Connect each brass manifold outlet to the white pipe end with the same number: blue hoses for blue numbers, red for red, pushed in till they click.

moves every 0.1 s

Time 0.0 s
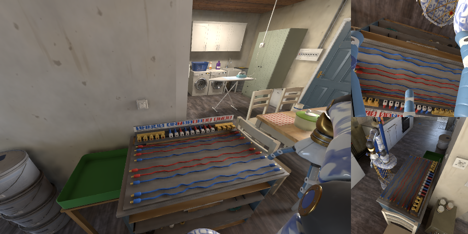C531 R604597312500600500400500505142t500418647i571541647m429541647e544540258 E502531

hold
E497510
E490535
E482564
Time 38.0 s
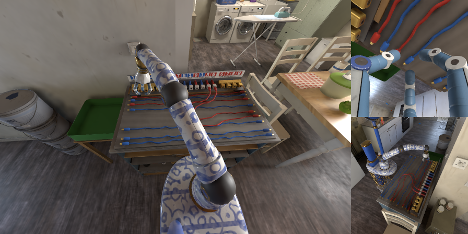C554 R445630397478597498521503402035t500475646i522513647m478514646e497574326 E496553

B501513500
B502526499
B503536499
B503541500
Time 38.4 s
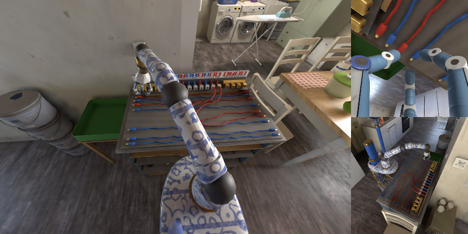C554 R445630397477597498520503402035t500475646i522513647m478514646e500574326 E496553

B503539500
B503532499
B502520499
hold
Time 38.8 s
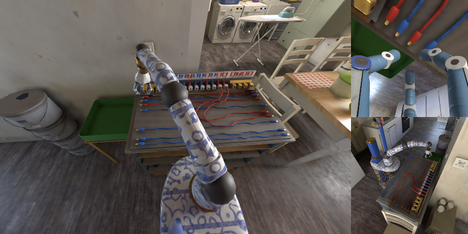C554 R445630397478597498520503402035t500475646i522513647m478514646e498574326 E496553

hold
hold
hold
hold
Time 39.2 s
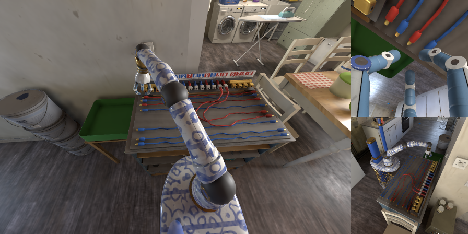C554 R445630397478597498520503402035t500475646i522513647m478514646e497574326 E496553

hold
R500508498
R500518497
R501528496
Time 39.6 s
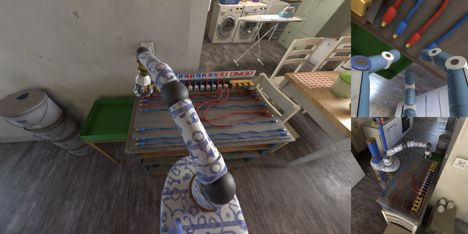C554 R445635396477597498521503402035t500475646i522513647m478514646e498573326 E496553

R501533495
R501529495
R500520496501500500500
R500510498
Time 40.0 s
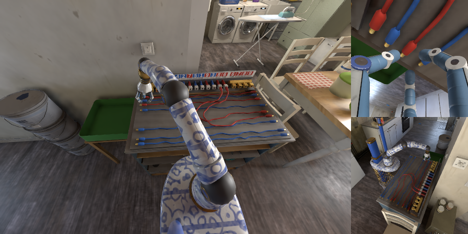C554 R445646394478597498521503402035t500475646i522513647m478514646e498571325 E496553

hold
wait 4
R501500500
hold
hold
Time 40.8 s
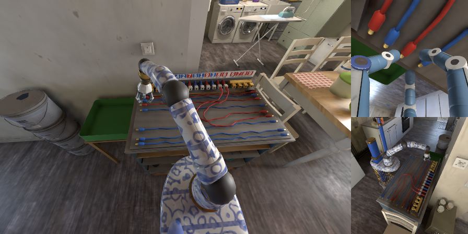C554 R445646394478597499521503402035t500475646i522513647m478514646e498571325 E496553

hold
R497508498
R494517496500499500500
R494522496
